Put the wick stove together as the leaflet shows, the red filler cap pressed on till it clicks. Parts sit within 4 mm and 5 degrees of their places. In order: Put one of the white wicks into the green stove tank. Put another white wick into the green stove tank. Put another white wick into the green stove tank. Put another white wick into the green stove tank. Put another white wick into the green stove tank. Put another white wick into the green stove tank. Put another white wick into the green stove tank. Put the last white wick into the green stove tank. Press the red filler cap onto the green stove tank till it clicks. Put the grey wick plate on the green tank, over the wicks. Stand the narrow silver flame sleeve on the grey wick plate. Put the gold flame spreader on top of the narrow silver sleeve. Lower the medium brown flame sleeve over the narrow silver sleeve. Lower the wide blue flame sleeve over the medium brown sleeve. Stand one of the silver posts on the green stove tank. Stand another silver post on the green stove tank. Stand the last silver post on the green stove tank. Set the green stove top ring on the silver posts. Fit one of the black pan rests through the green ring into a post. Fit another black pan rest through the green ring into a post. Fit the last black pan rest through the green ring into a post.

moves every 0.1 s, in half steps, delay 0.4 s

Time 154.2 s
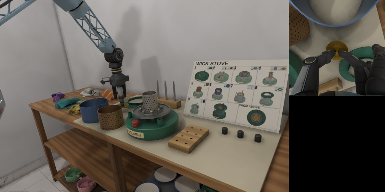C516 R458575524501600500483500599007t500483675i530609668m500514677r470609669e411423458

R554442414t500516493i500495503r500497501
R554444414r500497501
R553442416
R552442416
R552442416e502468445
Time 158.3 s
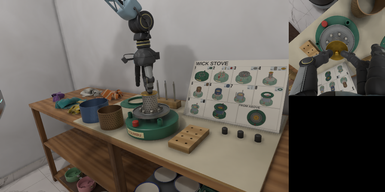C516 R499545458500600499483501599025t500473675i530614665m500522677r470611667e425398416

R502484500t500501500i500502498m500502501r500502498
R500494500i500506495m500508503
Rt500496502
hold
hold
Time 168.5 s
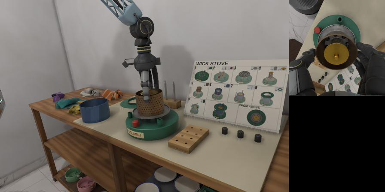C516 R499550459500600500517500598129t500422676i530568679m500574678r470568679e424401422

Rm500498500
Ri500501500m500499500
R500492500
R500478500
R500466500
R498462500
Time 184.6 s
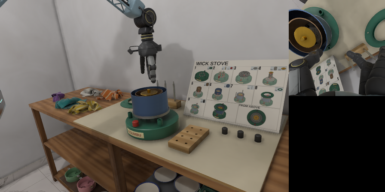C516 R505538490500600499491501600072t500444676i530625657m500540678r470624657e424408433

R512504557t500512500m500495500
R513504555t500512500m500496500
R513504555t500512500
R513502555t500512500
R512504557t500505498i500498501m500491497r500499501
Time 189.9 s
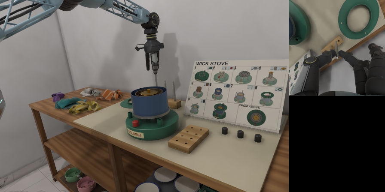C516 R512536533500600501495499600006t500485675i530601673m500514678r470604672e430437455

R445454407498506502500
R443454409500506502500
R445456409500506502500
R447456409498506502500
R445456409498506502500
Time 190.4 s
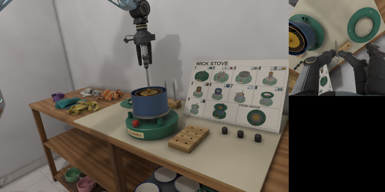C516 R499524510501600502500498600006t500485675i530595676m500514678r470596676e416409441

R445458407500506500500
R446470405500508500500
R445494407500510502500e451460443
R453530423498510502500
R470572450498508502500
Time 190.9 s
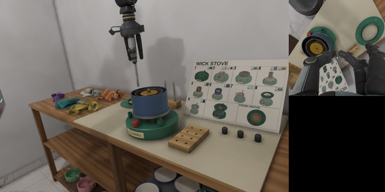C516 R483511485501600503506497600006t500485675i530595677m500514678r470595676e400386419

R488598476500508502500
R497610491500508502500
R498594498
R498568500
R500540500
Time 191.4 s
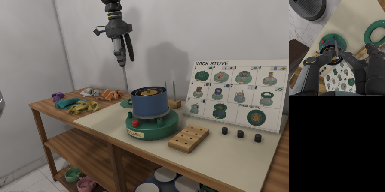C516 R473518466501600503514497599006t500485675i530595677m500514678r470595676e395382413

R500516498502502498500
R500502500
hold
R500500500
hold
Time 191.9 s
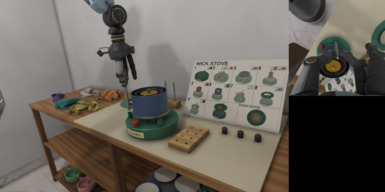C516 R472537465500600503517497599006t500485675i530595677m500514678r470595676e402387419

R501502496502500500500
R503504492504500499500
R503508492
R501512496
R498516500
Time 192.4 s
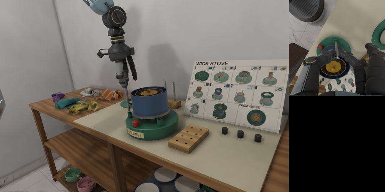C516 R472537466501600504518496598006t500485675i530595677m500514678r470595676e402387418

R500516500
R500520498
R500524498
R500526500
R500522500
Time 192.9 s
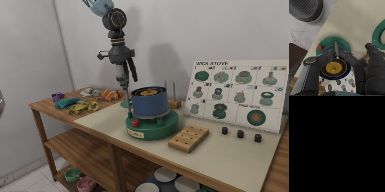C516 R473540465501600506518494598006t500485675i530595677m500514678r470595676e404388419

R500512500e503506509
Re499502506
hold
hold
hold
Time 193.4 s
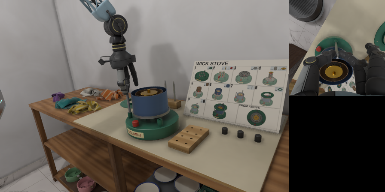C516 R473545464501600506518494598006t500485675i530595677m500514678r470595676e406390421

Rt500507498m500487495
Rt500501500m500499500
Rt500499500m500501500
hold
Rt500499499m500500499
Rt500499500
Rt500495500m500504500
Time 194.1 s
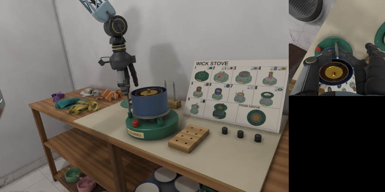C516 R473545464502600506518494598008t500484676i530595677m500516678r470595676e406390421

Rt500493500i500514492m500506500r500514493
Ri500522487r500520489
Ri500522486m500502500r500519488
R500492500i500515489r500514489
R500478500i500509493r500510492
R500454500500496500500i500506495r500507494
R504430503500490500500t500500501r500504497
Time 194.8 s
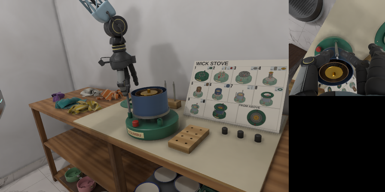C516 R473546464502600506518494598021t500477675i530611667m500522678r470611668e406390421

R517430519500484502500r500502498
R544456552498478502500i500501499
R567488579496478501500i500502498
R577508593496480501500e552556564
R577514591498482500500e554562564
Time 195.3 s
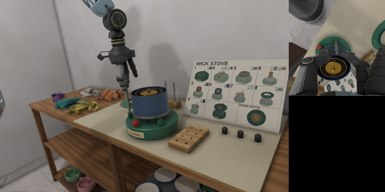C516 R473535465501600506513494599022t500476676i530623658m500522678r470624657e402386416

R575516591500480498500e554566560
R576518589500480498500
R575518591500478500500
R575518591500478498500
R577518591500480498500
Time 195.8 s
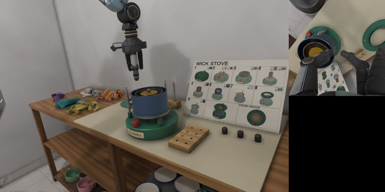C516 R488532483499600503497497600022t500476676i530623659m500522678r470624657e411396427

R574518588500482498500
R572518586500484498500
R567520579500484498500
R559522569500484498500
R552526560500482498500
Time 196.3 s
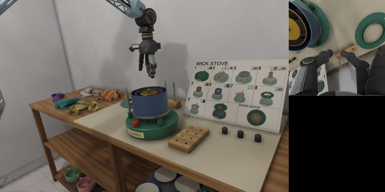C516 R507537506499600502478498598022t500476676i530623659m500522678r470624657e426416441

R539528545500482498500
R520536524500486498500
R505530507
hold
hold
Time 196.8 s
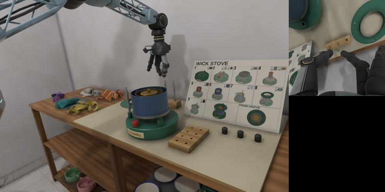C516 R524542526499600500462500593022t500476676i530623659m500522678r470624657e441448452

hold
R500510500
R502522498
R502536498
R500542498
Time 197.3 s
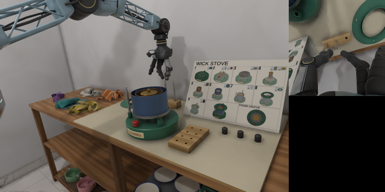C516 R525547528500600500458500591022t500476676i530623659m500522678r470624657e442451452

R498540500
R500530500e496514509
R500516500e497508508
hold
R500500498
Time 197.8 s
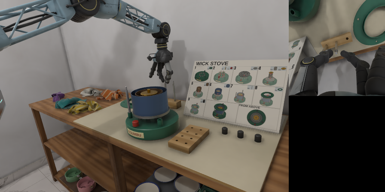C516 R526555528500600500458500591022t500476676i530623659m500522678r470624657e443454453

hold
hold
Rt500504500i500502498m500497501
Rt500506500m500496501
Rm500495500
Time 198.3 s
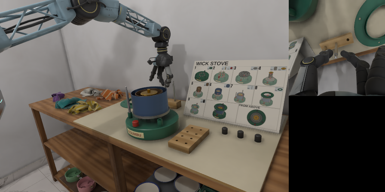C516 R526557528500600500458500591022t500476676i530623659m500522678r470624657e443455454

Rt500506500m500494500
Rt500506500m500494500
Rt500506500m500494500
Rt500503498i500502498m500494497r500500501
Rt500508496i500499501m500486493r500496503
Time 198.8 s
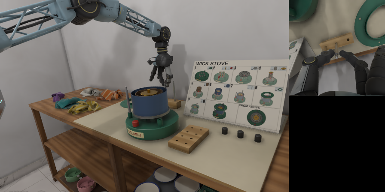C516 R526558528500600500458500591013t500481676i530622659m500517678r470624657e443455454

Rt500513493i500495504m500478489r500493506
Rt500514494i500492506r500492506
R500490500t500514494i500492506m500478490r500492506
R500474500i500492506r500492506
R500448500500496500500i500492505r500492505
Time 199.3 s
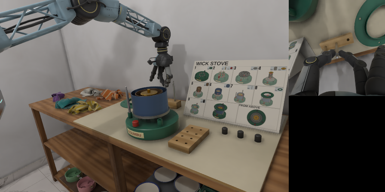C516 R526558528500600500458500591006t500484676i530620662m500514678r470621660e443455454

R500422500500494500500i500493504r500492505
R500400498500488500500i500496503r500492505
R499390496500480500500i500494503r500492505
R495390481500472500500i500496502r500492504
R490400454500468502500i500499500r500491504
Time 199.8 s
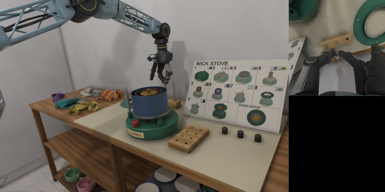C516 R526548528500600500456500590006t500485676i530606671m500514678r470608669e442451453

R485418424500470502500i500497501
R480436405500474502500
R476452396500476502500i500495502
R476460392500476502500i500495502r500499501e467404431
R477464390500476502500e467412431
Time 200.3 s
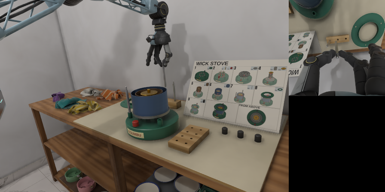C516 R524525522500600501439499579006t500485676i530602673m500514678r470597675e440438447

R475468390500476502500e470422430
R475468390500476502500e470428428
R475468388500476502500e470436430
R477466388500476502500
R475468390500474502500
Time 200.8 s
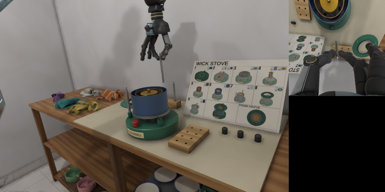C516 R518513493500600502421499562006t500485676i530595676m500514678r470595676e430408426

R477468390500474502500
R477468390498476502500
R477474388498476502500
R475484388500472502500
R478508397499468504500
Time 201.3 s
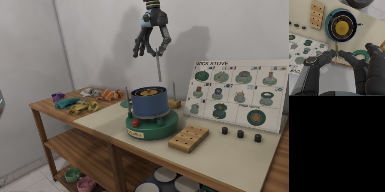C516 R512505464499600502410498543006t500485676i530595676m500514678r470594676e422392407

R482542409499466504500
R487578437498466502500
R491602468498468502500
R496610489500472502500e548530515
R500612498500476502500
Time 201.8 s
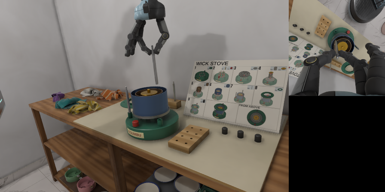C516 R506505438498600501402497518006t500485676i530595676m500514678r470594676e415384393

R500596500500480500500
R500568500500488498500
R500536500
R500514500
R498502500500500500500
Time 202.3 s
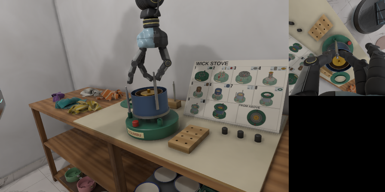C516 R505530433496600500400496495006t500485676i530595676m500514678r470594676e424389394

hold
hold
R504502501500500502500
R510504500
R510508500500500502500
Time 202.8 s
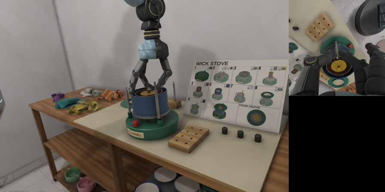C516 R505537433496600500400496491006t500485676i530595676m500514678r470594676e429393395

R504512499
R500514500
R500516500
R500520500
R500524500
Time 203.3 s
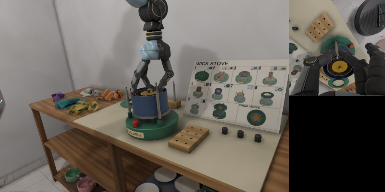C516 R507538433495600500400495491006t500485676i530595676m500514678r470594676e431394395

R500524500
R500520498502500500500
R498510498
hold
R500500502
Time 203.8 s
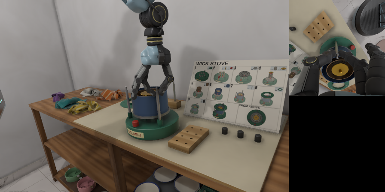C516 R507544433495600500400495491006t500485676i530595676m500514678r470594676e433397396

hold
hold
Rt500507497m500488495
Rt500501500m500499500
Rt500499500m500501500
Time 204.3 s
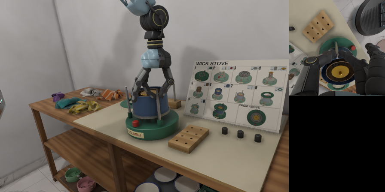C516 R507545433495600500400495491006t500485676i530595676m500514678r470594676e434397396

hold
Rt500499499m500500499
Rt500499499m500500499
Rt500495500i500502499m500504500r500502499
Rt500492500i500515492m500506500r500515492
Rt500494500i500517491m500505500r500520489
Rt500497500i500516490m500502500r500520488
R500490500i500515489r500515489
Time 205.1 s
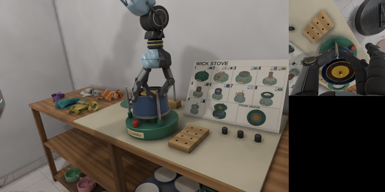C516 R507545433495600500400495491012t500482675i530595676m500517678r470595676e434397396

R500474500i500513490r500510492
R503454509500502500500r500506494
R508438524500506500500r500504497e474482510
R519448552498508498500e485496526
R530474584498508498500i500501499e506518544
